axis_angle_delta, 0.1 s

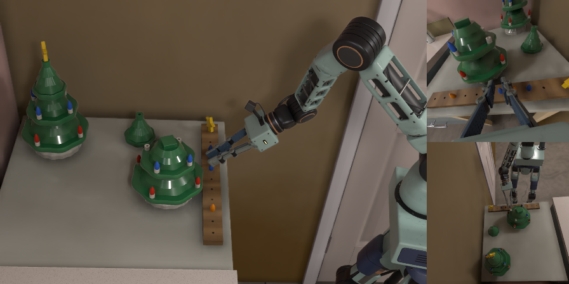R 587 -91 71, 77 29 -57, 35 -94 0, 19. Camera 434 1155 1269, 9 -73 -67, -98 -18 6

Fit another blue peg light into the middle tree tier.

position: 0.0 0.0 -0.1; rotation: -0.46 0.72 -0.52 0.1
